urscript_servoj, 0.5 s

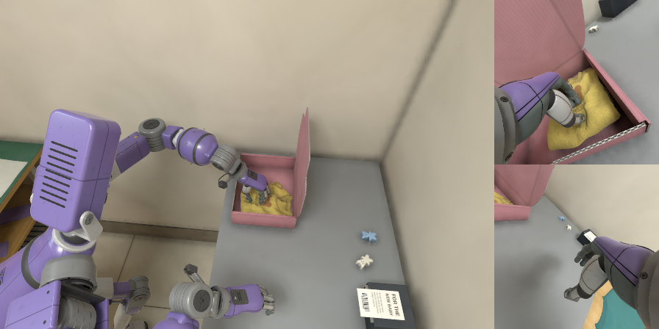R joints 149 73 -93 131 68 -76 61, 511 -240 129, 14 0 -99, 99 -1 14, 62, tips 15 8 124, 21 86 125, 4 85 125, -13 86 121. L joints 123 45 -80 95 67 -66 35, 640 143 32, 0 0 -100, -95 31 0, 22, tips 15 -30 124, 21 -67 126, 4 -67 126, -13 -64 122. Torso joints 241. Base. Camera 416 -528 1002, 19 64 -74, 96 -27 1
servoj([2.6022, 1.2740, -1.6159, 2.2828, 1.1814, -1.3286, 1.0662]) # right
rq_move(89) # right
set_thumb([0.015, 0.008, 0.124]) # right
set_index([0.021, 0.086, 0.125]) # right
set_middle([0.004, 0.085, 0.125]) # right
set_ring([-0.013, 0.086, 0.121]) # right
servoj([2.1399, 0.7803, -1.3941, 1.6667, 1.1636, -1.1477, 0.6169]) # left
rq_move(197) # left
set_thumb([0.015, -0.030, 0.124]) # left
set_index([0.021, -0.067, 0.126]) # left
set_middle([0.004, -0.067, 0.126]) # left
set_ring([-0.013, -0.064, 0.122]) # left
set_torso([0.241])
set_base([0.000, 0.000, 0.0000])

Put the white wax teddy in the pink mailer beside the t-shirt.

set_index([0.021, 0.085, 0.125]) # right
servoj([2.2216, 0.7907, -1.3296, 1.6242, 1.2630, -1.2442, 0.5321]) # left
rq_move(184) # left
set_thumb([0.015, -0.026, 0.124]) # left
set_index([0.021, -0.068, 0.126]) # left
set_middle([0.004, -0.067, 0.125]) # left
set_ring([-0.013, -0.068, 0.122]) # left
